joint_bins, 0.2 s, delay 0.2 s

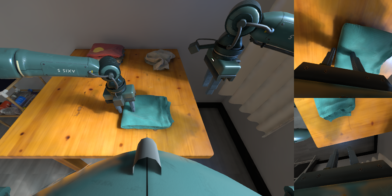R joints 96 52 -85 111 -83 98 -30, 423 -212 914, 0 1 -100, 100 -1 0, 30. L joints 95 33 -109 106 -87 66 71, 427 89 780, -1 -14 -99, 0 -99 14, 48. Torso joints 280. Base. Head 0 48. Camera 108 0 1207, 67 0 -74, 0 -100 0

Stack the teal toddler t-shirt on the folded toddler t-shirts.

128 128 128 128 128 128 128 70 127 128 127 127 127 127 128 112 128 128 128 128 128 128
